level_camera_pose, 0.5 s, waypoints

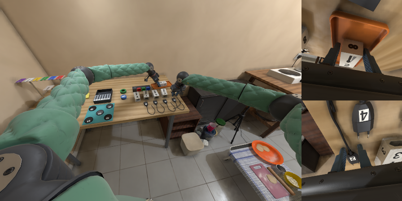R 213 533 724, -8 95 30, -97 -1 -24, 28. L 76 521 889, 45 88 16, -32 -1 95, 54. Camera 548, 0 64 77, 100 0 0
R553633431492595530403499476028 L519630472545588516468499595054

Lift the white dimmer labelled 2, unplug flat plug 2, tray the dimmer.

R554627429492595530403499476028 L516624471546587516468500595054
